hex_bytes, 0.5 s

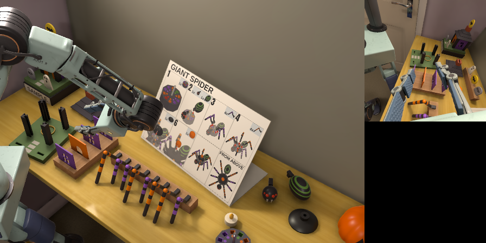R -269 881 957, -66 54 51, 33 -41 85, 55. Base. Camera 1131, 0 68 73, 100 0 0

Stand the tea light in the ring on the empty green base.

3406C84EAA7761B49D99A800800800
